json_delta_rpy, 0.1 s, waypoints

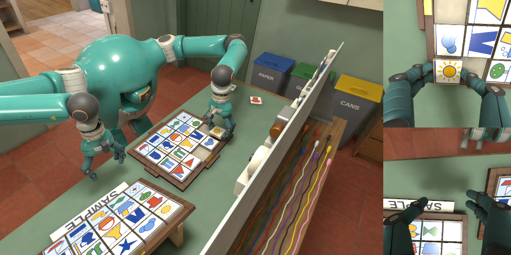R 421 -301 86, 0 0 -100, -14 99 0, 73, tips 0 -46 146, 12 44 147, -12 45 147. L 534 108 56, 5 1 -100, -99 -14 -5, 51, tips 0 34 145, 12 -34 147, -12 -34 147. Base. Camera 907 -423 657, -51 52 -68, 70 71 2

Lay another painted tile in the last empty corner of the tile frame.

{"right": {"position": {"x": -0.4, "y": 0.6, "z": -0.2}, "rotation": {"roll": 0.2, "pitch": 0.0, "yaw": 0.0}, "grip": 0.59, "thumb": {"thumb_x": 0.0, "thumb_y": -0.2, "thumb_z": 0.0}, "index": {"index_x": 0.0, "index_y": 0.4, "index_z": 0.0}, "middle": {"middle_x": 0.0, "middle_y": 0.4, "middle_z": 0.0}}, "left": {"position": {"x": -0.1, "y": -0.1, "z": -10.8}, "rotation": {"roll": -0.2, "pitch": 0.0, "yaw": 0.2}, "grip": 0.30, "thumb": {"thumb_x": 0.0, "thumb_y": -7.9, "thumb_z": -1.5}, "index": {"index_x": 0.0, "index_y": 6.8, "index_z": -1.0}, "middle": {"middle_x": 0.0, "middle_y": 6.8, "middle_z": -1.0}}, "base": {"forward": 0.1, "left": 0.1, "turn_left": 0.0}}
